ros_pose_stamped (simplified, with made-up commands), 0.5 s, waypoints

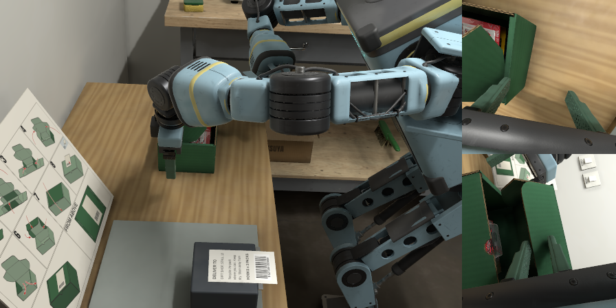R 516 -12 859, 91 41 3, -3 0 100, 29. L 594 161 797, 1 -28 -96, 2 96 -28, 91. Base. Camera 496 1166 1450, -3 -84 -54, -100 0 5
right_pose: {position: {x: 0.5163, y: -0.0123, z: 0.8586}, orientation: {x: 0.374, y: 0.589, z: 0.599, w: 0.393}}
right_gripper: {position: 0.0288}
left_pose: {position: {x: 0.5936, y: 0.1606, z: 0.7969}, orientation: {x: 0.008, y: 0.990, z: -0.142, w: 0.008}}
left_gripper: {position: 0.0907}
base: {forward: 0.0000, left: 0.0000, turn_left: 0.000}

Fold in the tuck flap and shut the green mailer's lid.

right_pose: {position: {x: 0.5094, y: -0.0126, z: 0.8404}, orientation: {x: 0.481, y: 0.653, z: 0.517, w: 0.274}}
right_gripper: {position: 0.0362}
left_pose: {position: {x: 0.5931, y: 0.1626, z: 0.7824}, orientation: {x: 0.005, y: 0.993, z: -0.118, w: 0.003}}
left_gripper: {position: 0.0900}
